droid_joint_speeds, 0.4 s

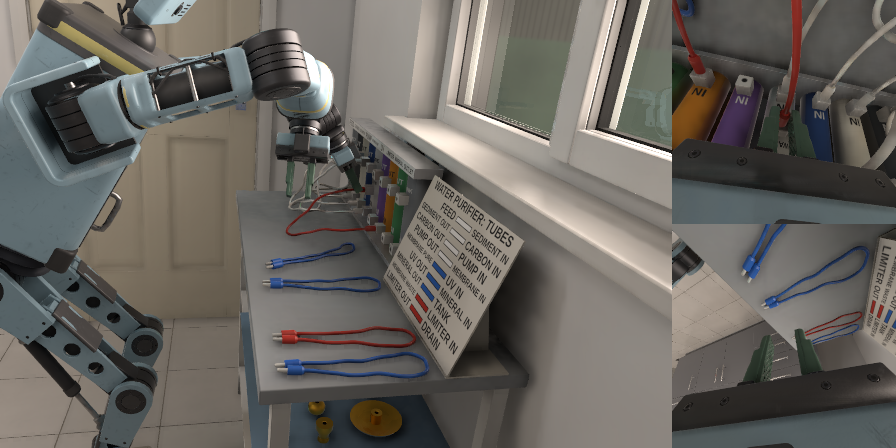R joints 142 17 -113 99 -71 102 0, 454 -147 181, -12 -50 -86, 97 -25 1, 28. L joints 130 25 -112 89 -111 61 -108, 655 122 114, 51 0 -86, 2 100 1, 13. Torso joints 365. Base. Camera 274 -1238 524, 22 91 -35, 97 -21 8

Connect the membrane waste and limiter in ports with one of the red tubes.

[0.00, 0.00, 0.00, 0.01, 0.00, 0.00, 0.01, 0.74, 0.05, 0.01, -0.07, 0.07, 0.00, -0.03, 0.07, 1.00, 0.000, 0.001, 0.000, -0.002]
